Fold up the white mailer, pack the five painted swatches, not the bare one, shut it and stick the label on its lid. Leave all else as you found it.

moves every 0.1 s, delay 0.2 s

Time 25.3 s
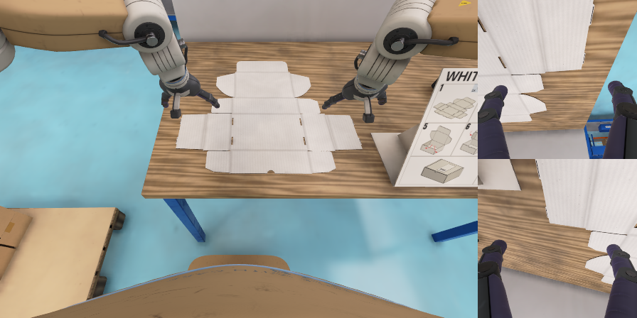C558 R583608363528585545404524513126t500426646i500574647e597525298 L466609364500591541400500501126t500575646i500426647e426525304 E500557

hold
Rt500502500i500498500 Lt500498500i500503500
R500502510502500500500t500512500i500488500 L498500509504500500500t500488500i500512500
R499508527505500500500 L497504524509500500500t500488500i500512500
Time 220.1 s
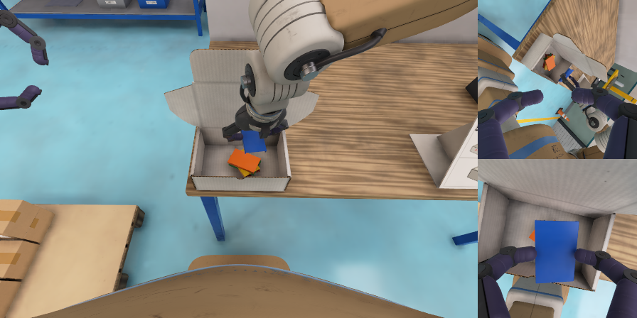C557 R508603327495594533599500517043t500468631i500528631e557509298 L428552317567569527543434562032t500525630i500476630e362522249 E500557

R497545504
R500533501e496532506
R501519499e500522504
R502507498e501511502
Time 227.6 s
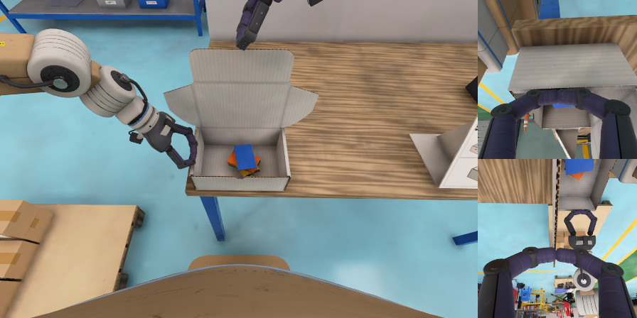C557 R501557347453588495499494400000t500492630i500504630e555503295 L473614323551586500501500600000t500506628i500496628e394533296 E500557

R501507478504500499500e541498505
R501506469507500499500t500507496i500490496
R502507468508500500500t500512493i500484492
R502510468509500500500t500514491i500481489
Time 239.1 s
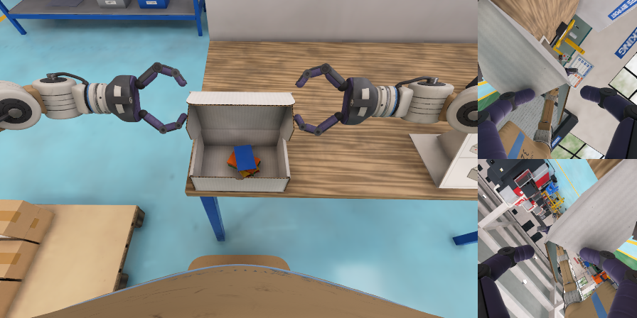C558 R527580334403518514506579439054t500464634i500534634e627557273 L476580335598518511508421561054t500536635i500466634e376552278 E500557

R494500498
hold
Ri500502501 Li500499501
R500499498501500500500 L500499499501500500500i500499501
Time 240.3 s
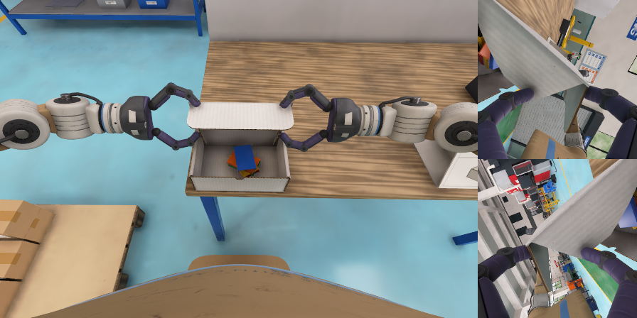C557 R524587325403517518510593466057t500463635i500536636e629560270 L479587326597517515511406533058t500538635i500464636e374554275 E500557

R501516484518500500500 L499516484517500500500
R501516485518500500500i500499501 L498517485517500500500t500495499i500501499
R503517487517500500500t500503499i500499500 L496517486518500500500
R504518488518500499500 L495518487518499500500
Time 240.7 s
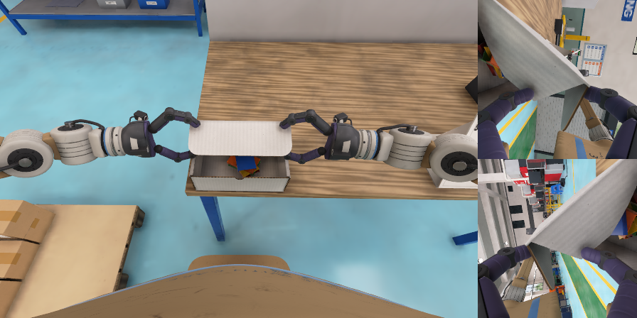C557 R524593318403512522511599492057t500463636i500536636e630563265 L478593320598512518511401508058t500538635i500463636e372558271 E500557

R504513492516503497500 L495514492516497503500
R504509496514507494500e504499494 L496510496514494506500t500495499i500501500
R503506497513508492500t500503499i500499500 L497507498513492507500t500495499i500501500
R502505498512508492500 L497506498512492507500
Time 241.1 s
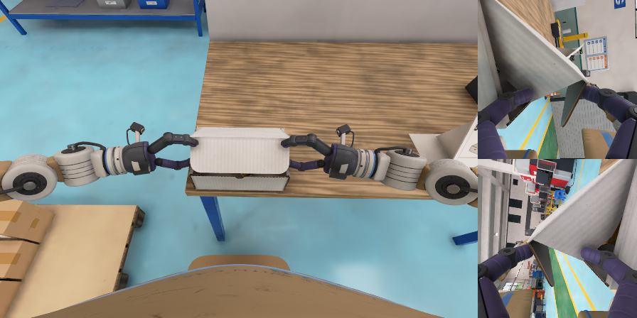C557 R526600315406512531518597518054t500464635i500535636e631565261 L477599316596512527517403482053t500536635i500466635e371560267 E500557

R501503499507505496500 L497504499508495505500
hold
Rt500502499 L500500500500499500500t500497499i500499501
R500499499500500500500 Li500499501
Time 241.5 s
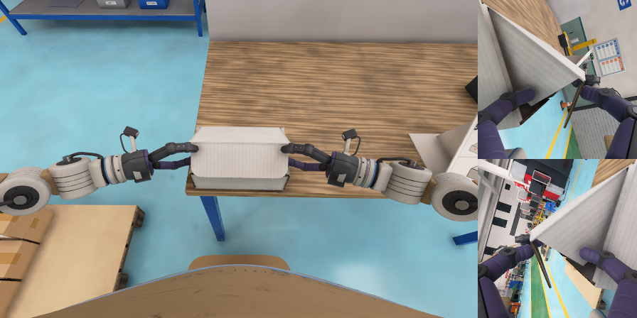C557 R526601315408514537525594525054t500465635i500535636e632565259 L476601316593515534524407474053t500535635i500465635e370561265 E500557

Lt500498499
Ri500501500
R499498499499500500500t500501500 L500499500499501499500
R499495501493497501500i500501499 L500496502493504499500
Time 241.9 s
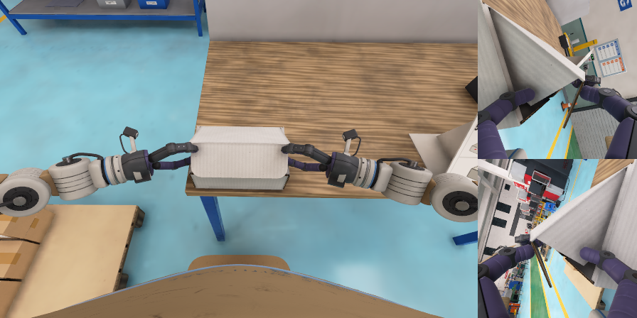C557 R527601315408515537525594525054t500465634i500535636e632565259 L476601316593515534525406475053t500535635i500465635e370561265 E500557

R500492504487494502500 L499492505487507498500t500499499
R500489505485494502500 L498489508484507498500i500499500
R501487506484495502500t500501500 L498487508483507499500
R502483506483496503500t500501500i500499500 L497483508482504498500
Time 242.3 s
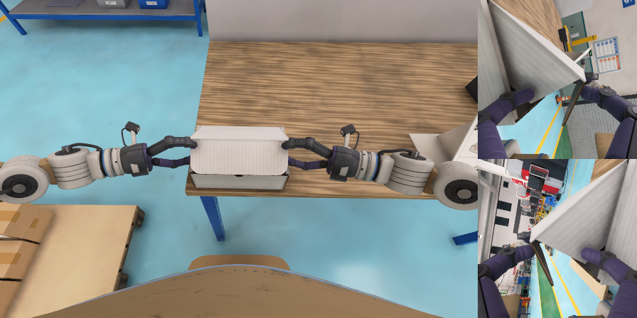C557 R526598316406518529522597511055t500465635i500536635e632562262 L475599318595518524521403488055t500536634i500464636e370558268 E500557

R506480507482498504500t500499500i500499501 L494480509482501497500t500498500
R517481508482500505500t500499500 L483481509482500496500e497487501
R526484507483501506500 L474484509483499495500
R527487505484502504500 L474489507484498497500t500501500i500501500
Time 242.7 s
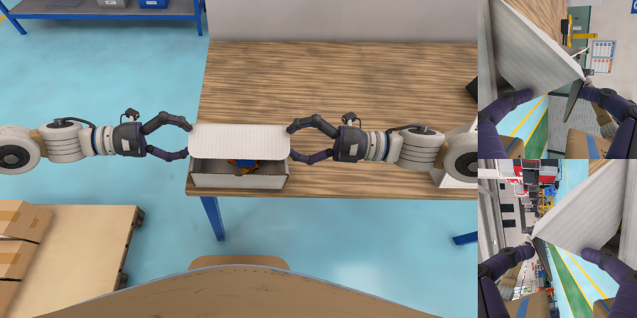C558 R530591319404519521516598485055t500464635i500536635e633557263 L471592321597519516517402514054t500535634i500464635e370553269 E500557

R523489503484504502500 L478494505484496500500
R514491501485505500500 L487498504485494503500t500502501
R507492499485506497500 L495502502486493507500
R505492498485506496500 L498504501486493509500
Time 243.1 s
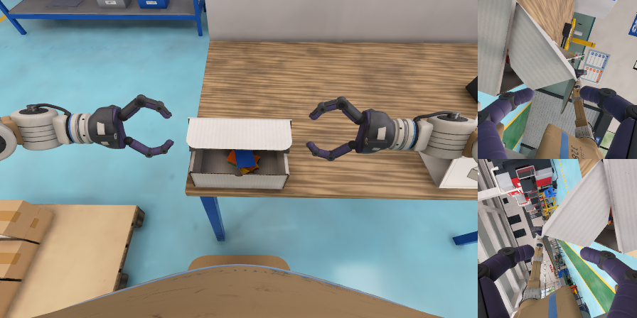C557 R540587321405521522511591459055t500464635i500535635e636553259 L462589325595524518515410540055t500536635i500464635e367549266 E500557

R504492497484507496500 L499504501486492509500
R504492498484507495500 L499503501486492509500
R504492498485506495500 L498503501486492509500
R504492498485506496500 L499503502486493509500
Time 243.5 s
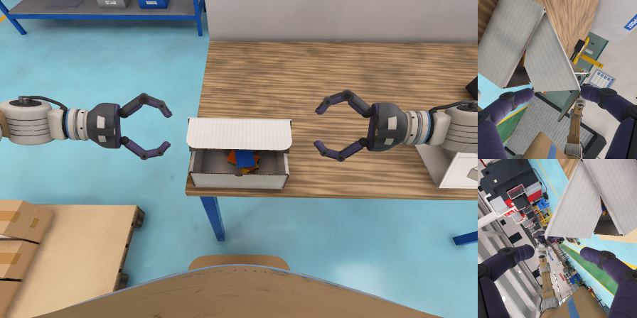C557 R542584321409532525511579440055t500464635i500535635e638549257 L462592325590539522520421558055t500536635i500464635e366546266 E500557

R504492498485506496500 L499503501486493509500
R504492498485506495500 L499504501486492509500
R504492498485506495500 L499504501486492509500
R504493497484506495500 L499503502486493509500
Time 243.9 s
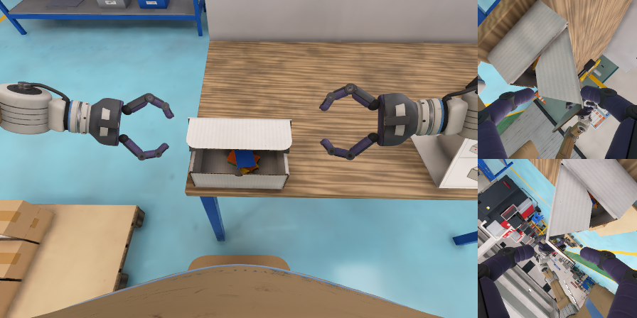C557 R544582321414545525508560421055t500464635i500535635e638545257 L461595327580556521521441578055t500536635i500464635e368543269 E500557

R504492498484507495500 L498503502486493509500
R504492498484507495500 L499503502486492509500
R504492498485506496500 L499504502486492509500
R504492498485506496500 L499504502486493509500
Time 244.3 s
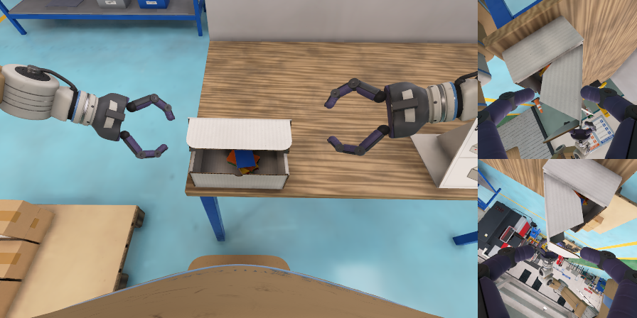C557 R546579320419555522504542409055t500464635i500535635e638542260 L460597328571568517518459589055t500536635i500464635e372539276 E500557

R504493498484506495500 L499504501485493509500
R503493498484506495500 L499504501485492509500
R503492498485506495500 L499504502486493509500e521488521
R504492498484507495500 L499504502486493510500e524487522
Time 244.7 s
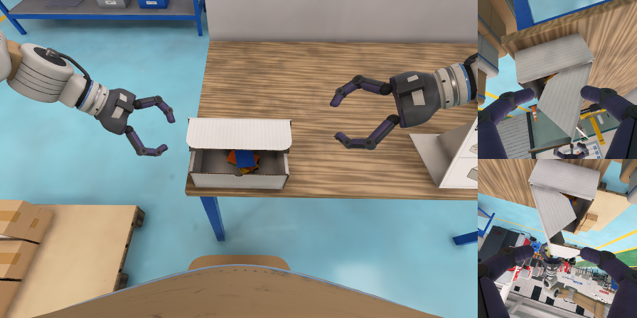C558 R548577319426565514495517401055t500464635i500535635e635539266 L459600329559581507510484598055t500536635i500464635e378536283 E500557

R504493498485506496500 L499504502487493509500
R502495499491503497500 L499502501492496505500
R500497499
hold
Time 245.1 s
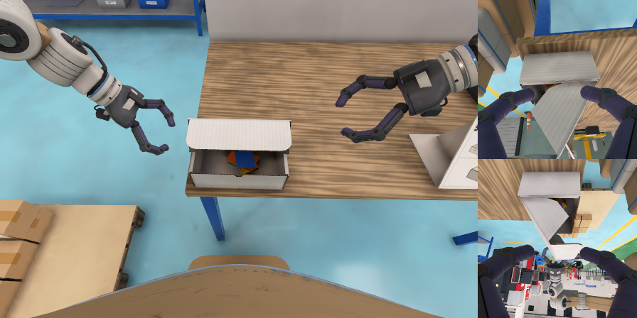C558 R550575319430571508489500401055t500464635i500535635e632536271 L458602329550586498503500600055t500536635i500464635e386532290 E500557

hold
B499500500
B490501499
B476503496
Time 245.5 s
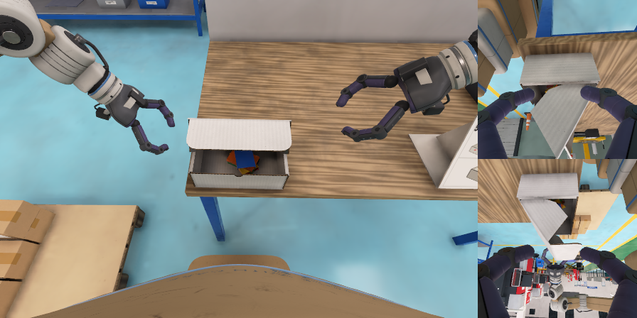C558 R550575319430571508489500401055t500464635i500535635e632536271 L458602329550586498503500600055t500536635i500464635e387532290 E500557

B462505494
L499497494501499500500 B456506493
B459505494
B468504495
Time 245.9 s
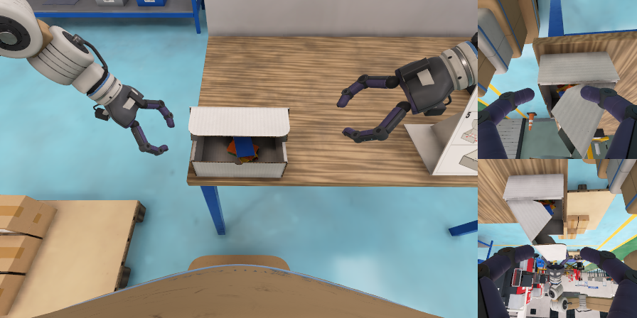C557 R550575318430571508489500401055t500464635i500535635e633536274 L458602329550587499502500600055t500536635i500464635e386532293 E500557

B484502497
hold
hold
hold
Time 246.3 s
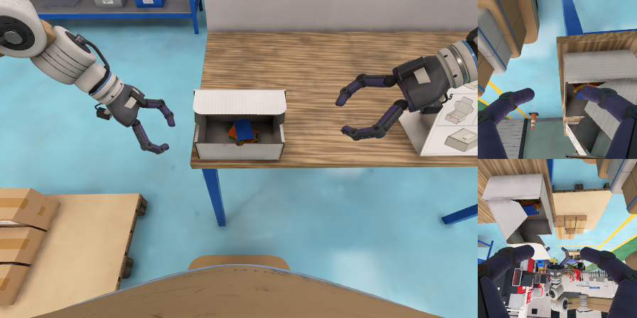C557 R550575320430571508489500401055t500464635i500535635e632536272 L458602330550587499502500600055t500536635i500464635e387533291 E500557

hold
hold
hold
hold
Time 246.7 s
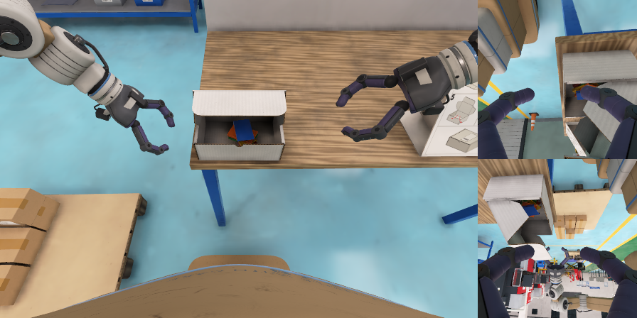C557 R550575319430571508489500401055t500464635i500535635e632536271 L458602329550587499502500600055t500536635i500464635e386532290 E500557

R487497514502499493500t500499501 L507500513t500504506i500495509
R474495528504498486500e462478545 L514501527500499500500t500507510
R468494535504497483500e452463547 L516502534i500494508
R468494535505497483500i500501500e445455539 L517503532501499500500
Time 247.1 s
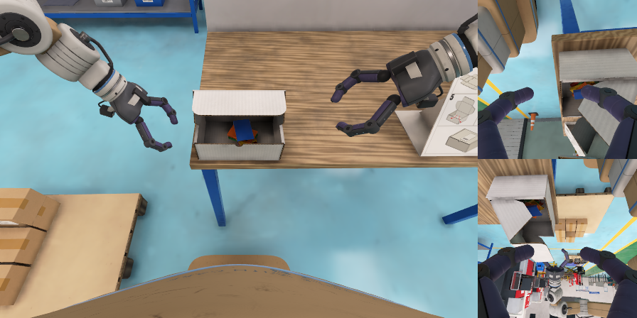C557 R544574325437577508491503400056t500463635i500535635e624531281 L461602336550587499502501600064t500540641i500460642e392532294 E500557

R468493534505497482500e438452532 L518510522
R468494533506498482500e432456525 L518518512501499500500
R465495527505499486500 L511519504
R460498519504499490500 L504517500501499500500
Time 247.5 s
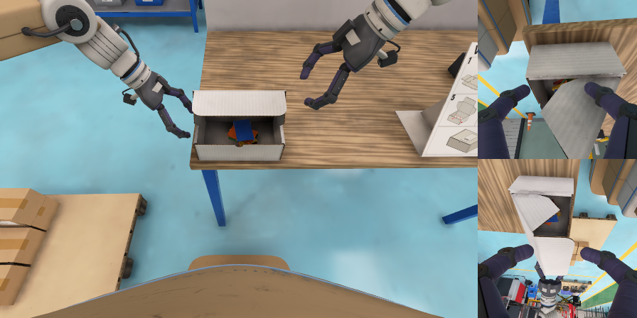C558 R532573340457590510498510401056t500463636i500536635e600513294 L469608346550586499501501600070t500543645i500457645e405534300 E500557

R455502508 L501509499
R451504500502500498500 Lt500501500
R451505498
R453504497 Lt500501500i500501501
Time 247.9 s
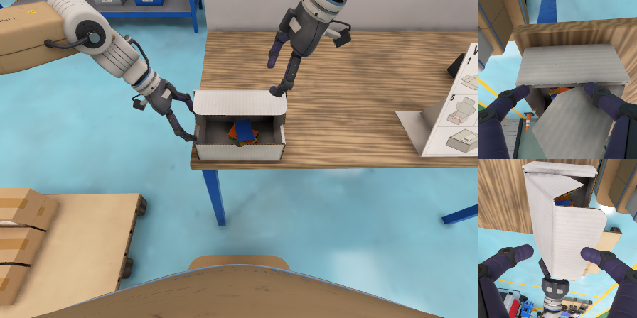C557 R513574346466593512500513401056t500463636i500536635e577509300 L470611347551586500501500600070t500543645i500456645e407536301 E500557

R471502497 Lt500502500
R490500498 Li500502501
hold
hold
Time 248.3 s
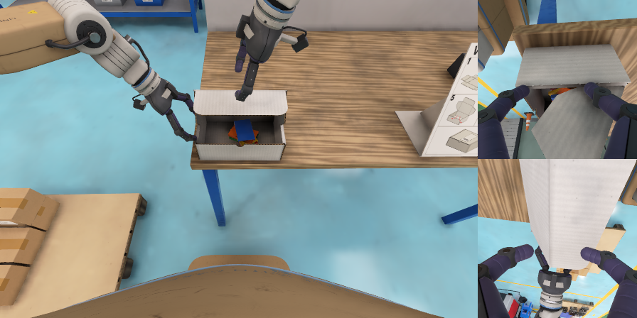C557 R500575345466593513500514401056t500463636i500536635e565510300 L470611347551586500501500600070t500543644i500456645e407536301 E500557

hold
Li500502502
R502499499 Li500503502
R503499499 Lt500502501
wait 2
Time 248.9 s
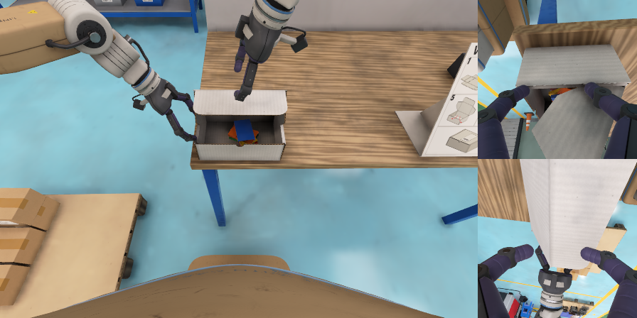C557 R500575345466593513500514401056t500463636i500536635e565510300 L470611347551586499501501600070t500543644i500456645e407536301 E500557

hold
R503508501494500500500
R503517502489500500500
R502517500491500500500
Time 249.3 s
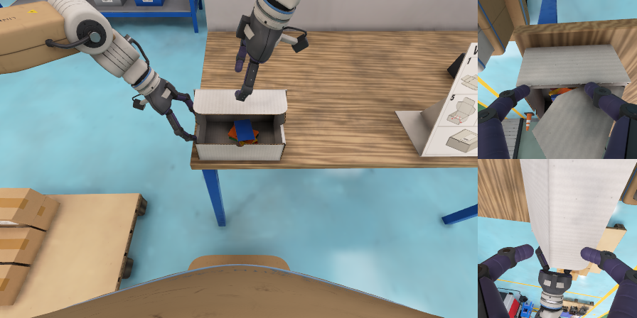C557 R501577346466594510500511401056t500463636i500536635e563511300 L470611347551586499501500600070t500544645i500457645e407536301 E500557

R501513496496500500500 Lt500502500
R502512494498500500500
R502513493 Li500503501
R502517490501500500500i500500501
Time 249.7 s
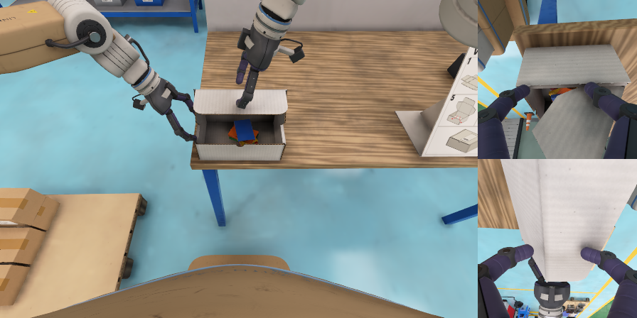C557 R501584345466594501500501400056t500463636i500536635e559515301 L470611347551586499501501600070t500543645i500457645e407536301 E500557

R502519487505500500500
R502518490510500500500
R501516494514500500500
R500514498515500501500
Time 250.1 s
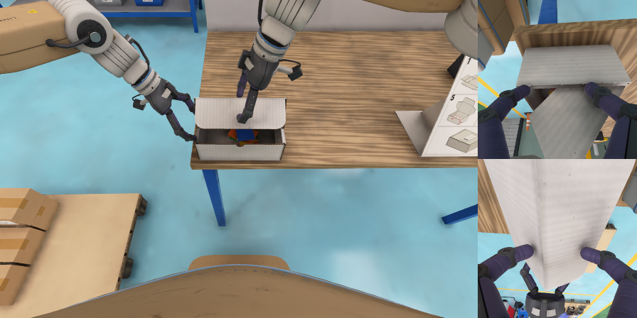C557 R501592341466594508500509400056t500463636i500536636e568520303 L470611347551586499501501600070t500544645i500457645e407536301 E500557

R501512500514500501500
R501512502512500500500
R501512504509500500500
R501512505506500500500
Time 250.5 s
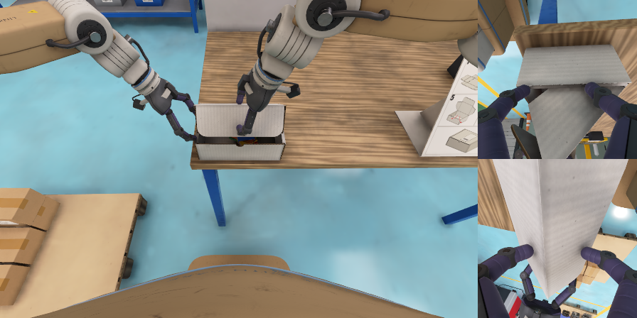C557 R501598342466590528500530405057t500463636i500537636e574524304 L470611347551586499501501600070t500544645i500457645e407536301 E500557

R501512505505500500500
R501512502507500500500t500501500
R502512498509500501500i500498500
R502511497507500501500
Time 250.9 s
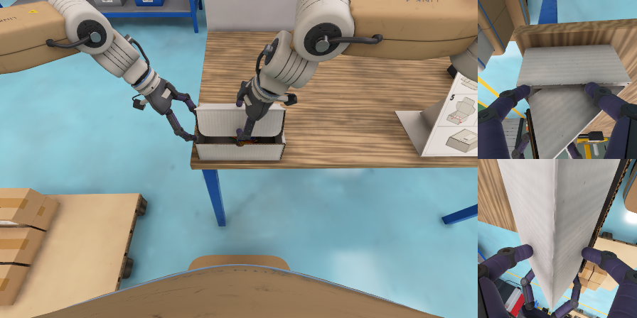C557 R501603344466587535500537407058t500463635i500538636e575528304 L470611347551586499501501600070t500544645i500457645e407536301 E500557

R501509497504500500500i500497500
R501508496
R501507495501500500500i500496500 Li500503502
R501504497501500500500i500495499
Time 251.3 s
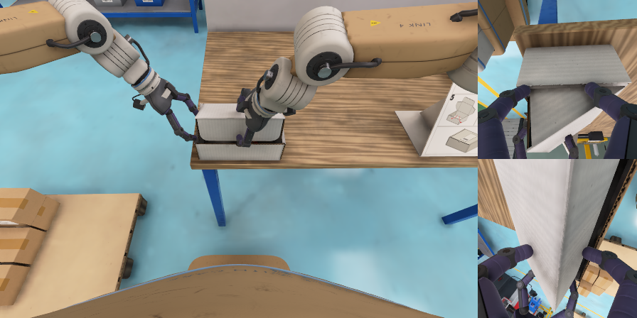C557 R501607343466584542500544410060t500462635i500538637e576531305 L470611347551586499501501600070t500544645i500457645e407536302 E500557

Rt500503500
Ri500494499 Lt500501500
hold
R501500499498500500500t500504499i500493498 Li500503501
R501499499493500500500
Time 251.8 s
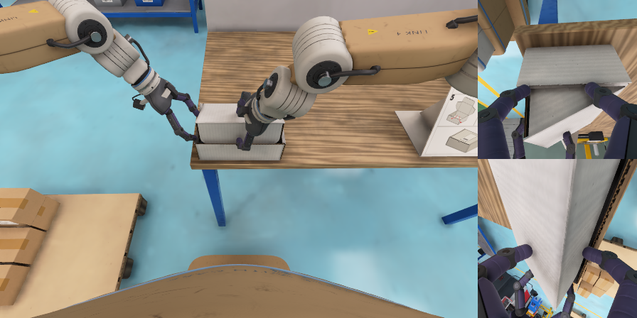C557 R501608342466584543500546411060t500462636i500538637e576532305 L470611347551586499501501600070t500544645i500457646e407536302 E500557

R501498498488500500500
R501497497485500500500t500504499i500494499 Lt500500501
R501497496485500500500
R501497494484499500500t500505499
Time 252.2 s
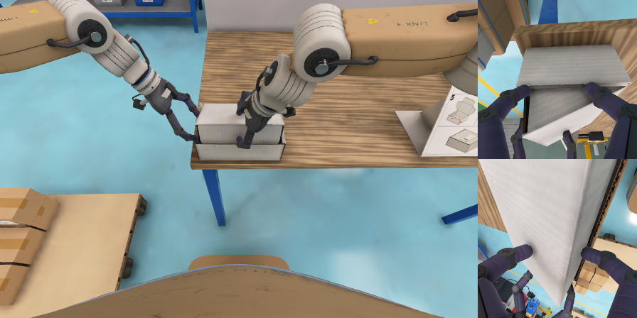C557 R501607341466589531499532405057t500462635i500535635e575531305 L470611347551586499501501600070t500544645i500457645e407536301 E500557

R502498491483499500500
R501498490483500500500t500505499i500502500 Lt500501500
R501498490483500500500i500504501
R501501487482500500500t500503500
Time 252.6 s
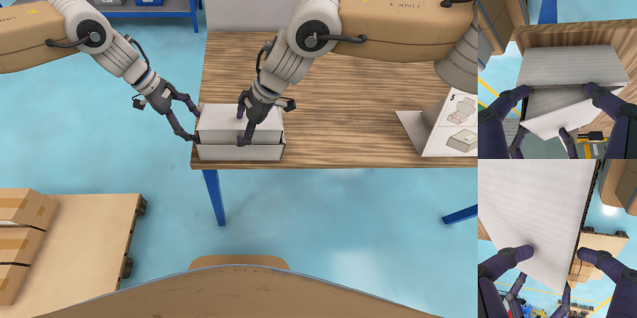C557 R501607338466594509500509400050t500465635i500531635e571530305 L470611347551586499501501600070t500543645i500456645e407536301 E500557

R501505484482500500500i500503501
R501508481487500500500
R501509481493500500500 Lt500500499
R501509487497500500500t500499500
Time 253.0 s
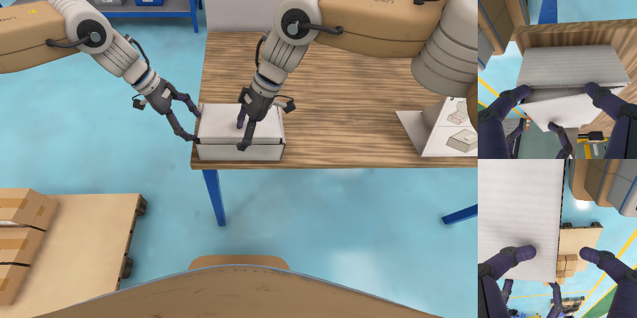C558 R501609332466593487500486401052t500467634i500535636e565532304 L470611347551586499501501600070t500543645i500457645e407536301 E500557

R501508493 Li500504501
R501506497t500498500 Li500504501
R502504498
Rt500498501 Lt500499501
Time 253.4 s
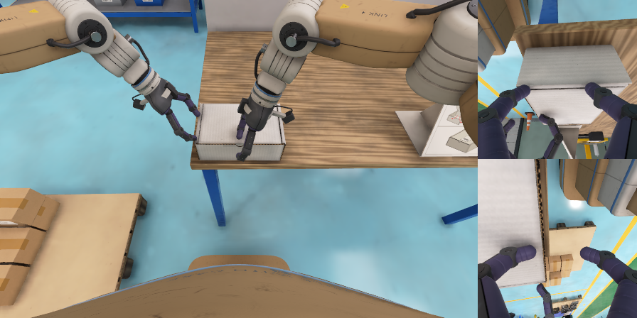C558 R501612328466593484500483401053t500466634i500536636e565534304 L470611347551586498501501600070t500544644i500457645e407536301 E500557

Rt500498501
Rt500497501
R501500499t500497501
Rt500497502
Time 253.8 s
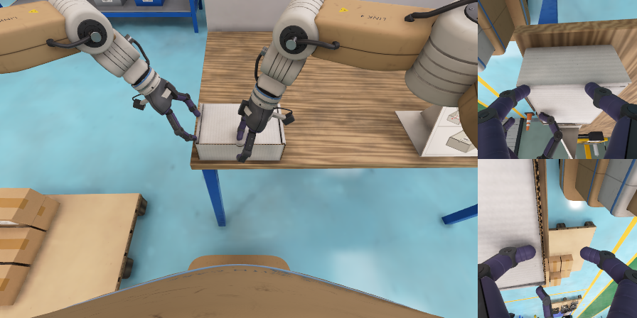C557 R501613328466593484500483401054t500465634i500536636e566535305 L470611347551586499501501600070t500544645i500457645e407536301 E500557

Rt500497502 Lt500499500
R501498499t500496502 L501504498
R501492499502500500500 L501497498t500498500
R502483499503500501500t500495502 L499488497
R506473500504500504500t500499500 L494481494t500499500
R510467502505501507500t500502499 L488481489t500501500i500498499
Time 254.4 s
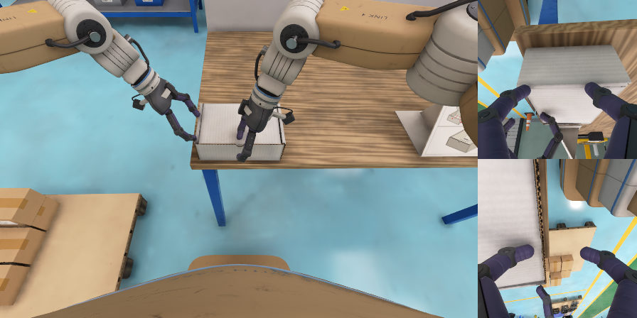C558 R501609328465593486500486401058t500461636i500536636e568533304 L470609346550586499501501600066t500542645i500460646e406535300 E500557

R512464503505501509500e533487497 L485482487
R512467503504501509500e531488496 L486483488i500497499
R508479502502500506500 L491489493t500501500i500498500
hold
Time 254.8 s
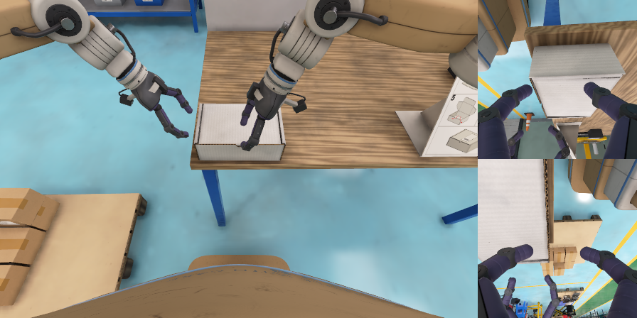C558 R505595330455589494500493400056t500463635i500536636e582527303 L464602342550586500500499600068t500543645i500458645e398531297 E500557

hold
hold
hold
hold
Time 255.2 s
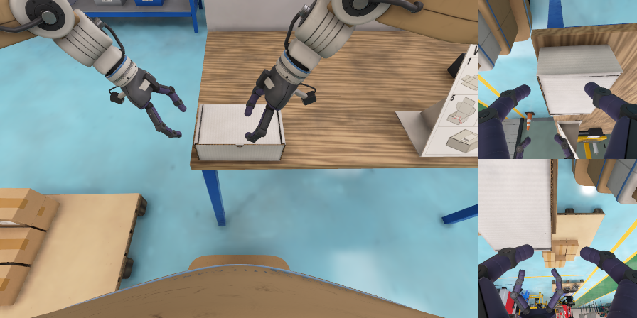C558 R506594330453588494500493400056t500463635i500536636e583527303 L463601342550586500500500600070t500543645i500457645e397531296 E500557

R500499498 L501499498
L502499498
R500499498
L501498498
hold
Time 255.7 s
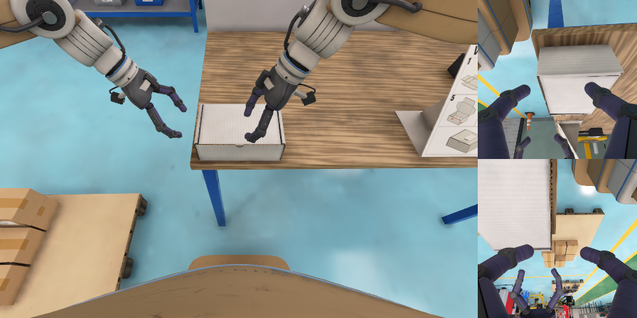C558 R506594330453588494500493400056t500463635i500536636e583527303 L463601342550586500500500600070t500543645i500457645e397531296 E500557

hold
Rt500498501i500502501
Rt500490507i500511507
Rt500480511i500524511
Rt500473509i500528509
Rt500475504i500523504
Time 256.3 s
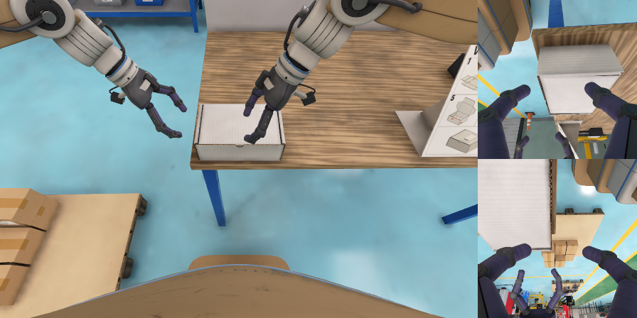C558 R506594330453588494500493400088t500448645i500553645e583527303 L463601341550586500500500600070t500543645i500457645e397531296 E500557

Ri500515500
Ri500508500
Rt500496499
Ri500501500
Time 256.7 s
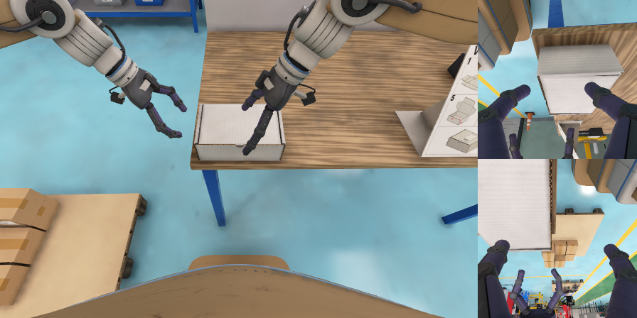C558 R506594330453588494500493400126t500428646i500573647e583527303 L463601341550586500500500600070t500543645i500457645e397531296 E500557

hold
R505494501504500500500t500512501i500488500 L493497490500498498500
R512484506512500501500t500514501 L480494475501494495500
R516477509517500502500t500512500i500490499 L471492465501492492500
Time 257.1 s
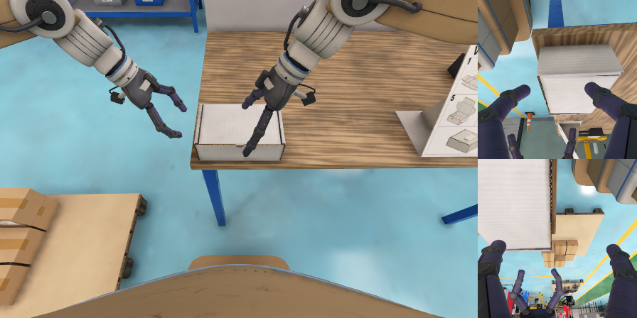C558 R507592331453588498500498400118t500432647i500567648e584527302 L461600338552585501498500600070t500543645i500457645e394532295 E500557

R516476510518500502500t500507499i500490499 L468491462501492491500
R517476511518500501500t500505499i500489499 L467491462501492491500
R518476512518499501500t500505500i500488500 L468491463501492491500
R519476512519499502500t500506500i500488500 L468491462500492491500
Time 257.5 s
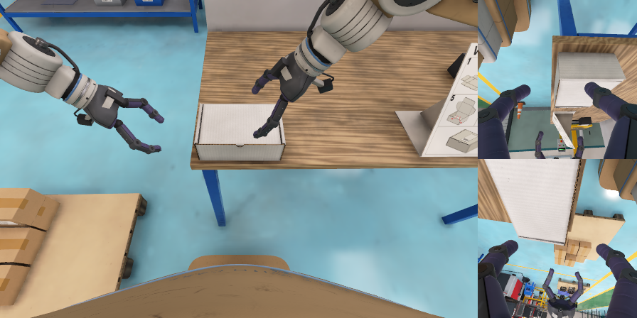C558 R513583336451585519500522402097t500442646i500555646e596523299 L449598325560579510486498599070t500543645i500457645e372536276 E500557

R518477511519500502500t500507500i500487500 L469492462500492491500
R518476511518500502500t500508500i500488500 L477493471500494493500
R518476511518500501500t500508500i500488500 L489496485
R518477512519500502500t500508500i500488500
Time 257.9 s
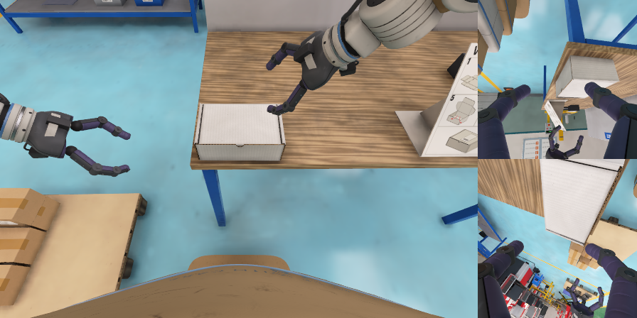C557 R521573343449575541500548412074t500450646i500541646e607521294 L436594311568571518475499597070t500543645i500457645e360537251 E500557

R517478513518499502500t500508500i500488500
R518477512519499502500t500508500i500495500 L501499500500500500500
R518476511519500502500t500511500i500495500
R518476511519500502500t500512500i500498500
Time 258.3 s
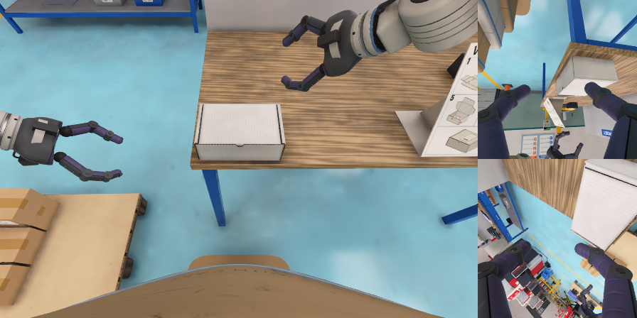C558 R529562350447558562499573431050t500462646i500528646e616523288 L435594310568571518474500597070t500543645i500457645e360537249 E500557

R518477512519500502500t500502500i500496500
R517477512519500502500t500508498i500486496 L501498499
R517477512519500502500t500504499i500496499
R518477512519499502500t500512498i500488497e516513485
